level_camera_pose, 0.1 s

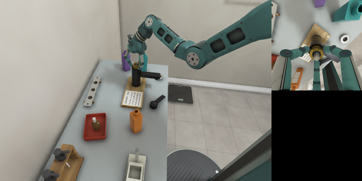R 14 539 725, 0 100 1, 100 0 -6, 47, tips 0 -33 152, 27 16 152, -27 16 152. Base. Camera 713, 1 72 69, 100 -1 0
R503635431500600501600500494047t500500500i500500500m500500500 B500500500

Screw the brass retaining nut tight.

R503635432500600501591500541051t500499500i501501500m498501500
